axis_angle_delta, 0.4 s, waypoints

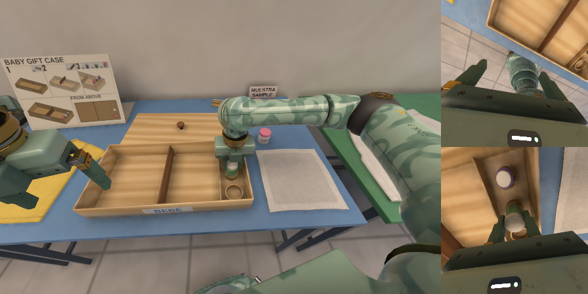R 450 -155 65, -1 0 -100, -24 -97 0, 37. L 381 198 232, 1 0 -100, -1 -100 0, 110. Base. Head -18 48. Camera 173 -24 495, 64 -21 -74, -31 -95 0

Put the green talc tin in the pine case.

right position: 0.0 0.1 -1.2; gripper: 3.2
left position: 0.0 0.0 0.0
base: 0.0 0.0 0.0
